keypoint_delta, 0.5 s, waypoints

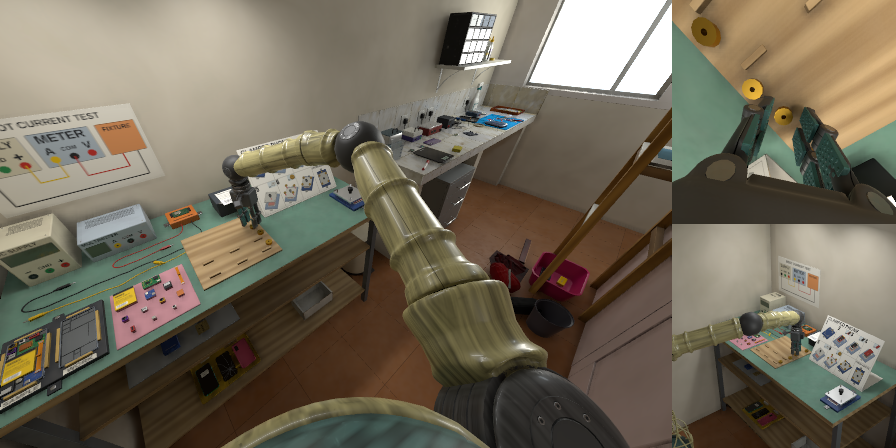R -345 587 759, 0 100 0, -97 0 25, 37. Base. Camera 636, 0 62 78, 100 0 0

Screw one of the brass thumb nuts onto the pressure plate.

R501518500500500501500500501 B500500500
